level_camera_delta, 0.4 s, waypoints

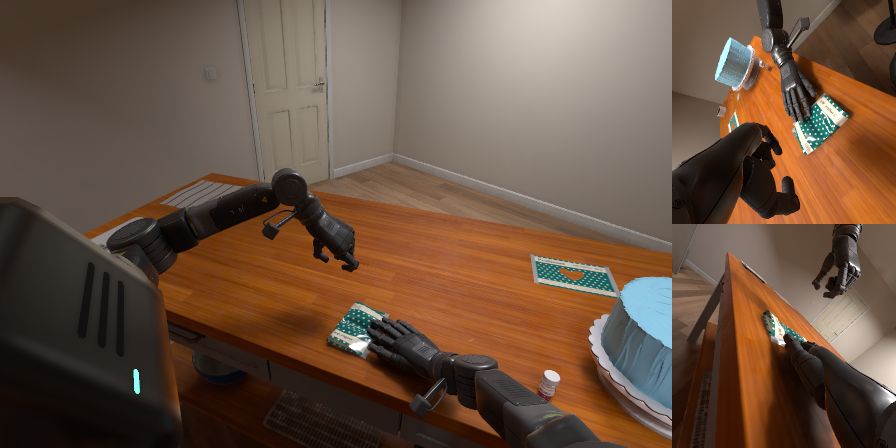R 120 654 534, -20 92 34, -51 -39 77, 28, tips 56 104 74, 26 141 101, 4 153 102, -18 145 97, -40 123 85. L -8 489 689, 5 94 33, -87 -12 47, 20, tips 17 -22 106, 17 -72 107, 6 -43 74, -10 -40 66, -22 -40 59. Camera 1513, -1 48 88, 100 2 0

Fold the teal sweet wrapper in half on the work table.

R501511501500500500500i501502497r500499500l500500500 L500500499500500500499t500500501m500500500r499500500l500500500
